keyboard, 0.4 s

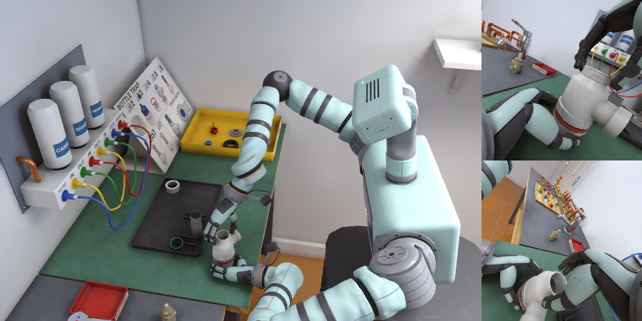R -51 878 835, -1 100 1, -80 0 -60, 52, tips 13 7 104, 18 72 105, 4 71 105. L -49 974 834, -44 31 84, 88 0 47, 49, tips 12 -8 105, 17 -69 105, 4 -70 105. Base. Camera 991, 0 60 80, 100 0 0

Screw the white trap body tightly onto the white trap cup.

R> f1 w1 L> x15
